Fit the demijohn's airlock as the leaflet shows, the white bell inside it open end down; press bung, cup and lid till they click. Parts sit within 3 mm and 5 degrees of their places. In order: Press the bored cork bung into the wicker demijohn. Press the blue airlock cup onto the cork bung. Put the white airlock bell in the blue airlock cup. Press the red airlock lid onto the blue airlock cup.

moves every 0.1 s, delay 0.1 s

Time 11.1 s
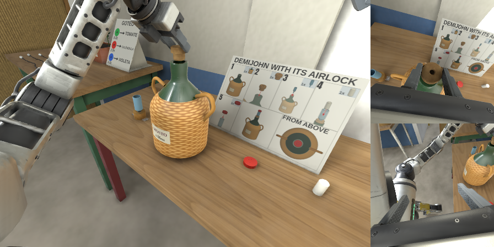C535 R516497269429561534542500591110e597522257 L494523379548566557577500436044e426541329

L500511500
L501507500
L500505500
L500504500499500501500
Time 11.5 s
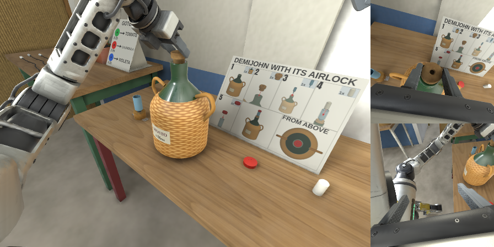C535 R516497269428561534542500591110e597522257 L494526379548565558577500436044e423544328

hold
hold
L500502500
L500500500499500501512
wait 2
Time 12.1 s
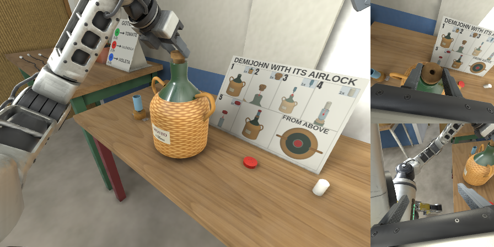C535 R516497269428561534542500591110e597522257 L494526379548566558577500436056e424543328

hold
L500499500
L500494500
L500488500
L500487500
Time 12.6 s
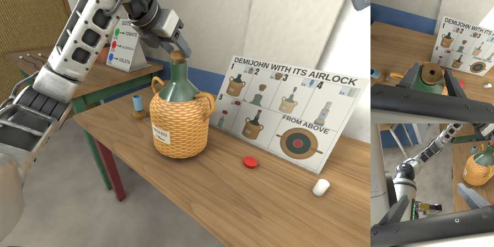C535 R516497269429561534542500591110e597522257 L494525379548566558577500436056e424543328

L500490499
L500494500
L500498500
hold
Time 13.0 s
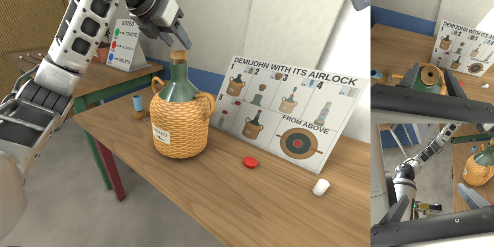C535 R516497269429561534542500591110e597522257 L494520379548566558577500436056e426540329

L500500500500500500464
hold
hold
hold
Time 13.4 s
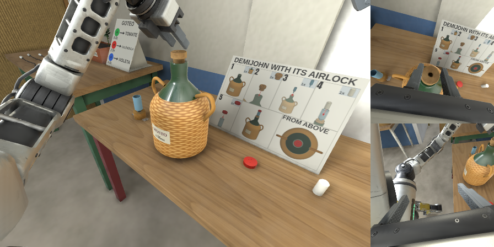C535 R516497269428561534542500591110e597522257 L494520379548566558577500436023e426540329

L500501500
L500506500
L500512500
L500514500
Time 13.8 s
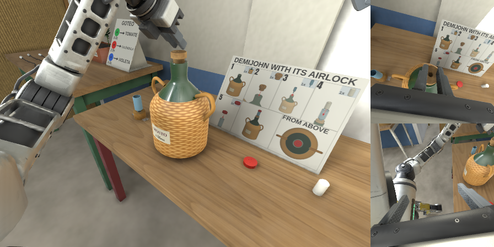C535 R516497269428561534542500591110e597522257 L494521379548566558577500436020e426541329

L500515500
L500517501
L501520502
L501524503
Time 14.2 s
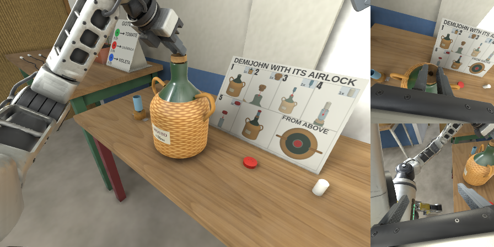C535 R516497269428561534542500591110e597522257 L494525379549564559577501436020e423543328

L502524503
L502525503
hold
hold
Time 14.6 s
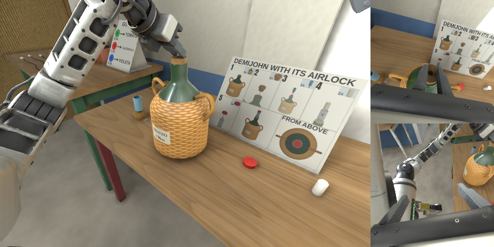C535 R516498269428561534542500591110e597523258 L494526379550562561577500436020e421545327

L501511501
L500499499
L500496500
hold
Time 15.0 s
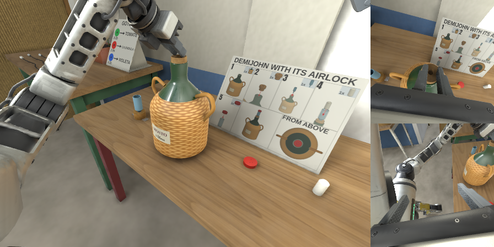C535 R516497269429561534542500591110e597522257 L494525378548565558577500436020e423543327

L500498499
hold
hold
hold
